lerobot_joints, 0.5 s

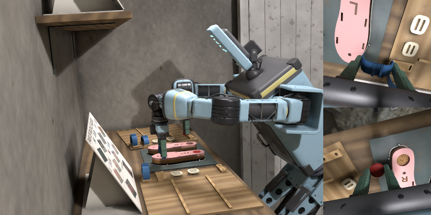R joints 121 42 -77 123 94 -101 79, 426 -164 83, 0 -1 -100, -2 100 -1, 32. L joints 132 23 -93 80 98 -91 57, 589 115 86, 0 0 -100, 0 100 0, 69. Torso joints 306. Base. Camera 793 1574 559, -14 -97 -19, -99 16 -6
{"right_j1.pos": 120.7, "right_j2.pos": 42.2, "right_j3.pos": -76.9, "right_j4.pos": 122.5, "right_j5.pos": 94.2, "right_j6.pos": -101.3, "right_j7.pos": 79.5, "right_grip.pos": 29, "left_j1.pos": 131.8, "left_j2.pos": 23.2, "left_j3.pos": -93.4, "left_j4.pos": 80.0, "left_j5.pos": 97.5, "left_j6.pos": -91.2, "left_j7.pos": 56.7, "left_grip.pos": 63, "t1.pos": 306.0, "forward.pos": 0.0, "left.pos": 0.0, "turn_left.pos": 0.0}

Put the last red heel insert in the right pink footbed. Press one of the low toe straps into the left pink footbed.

{"right_j1.pos": 121.0, "right_j2.pos": 30.5, "right_j3.pos": -79.2, "right_j4.pos": 117.8, "right_j5.pos": 92.3, "right_j6.pos": -99.5, "right_j7.pos": 86.7, "right_grip.pos": 22, "left_j1.pos": 132.0, "left_j2.pos": 23.2, "left_j3.pos": -93.3, "left_j4.pos": 80.1, "left_j5.pos": 97.6, "left_j6.pos": -91.3, "left_j7.pos": 56.7, "left_grip.pos": 55, "t1.pos": 304.8, "forward.pos": -0.1, "left.pos": 0.0, "turn_left.pos": 0.0}
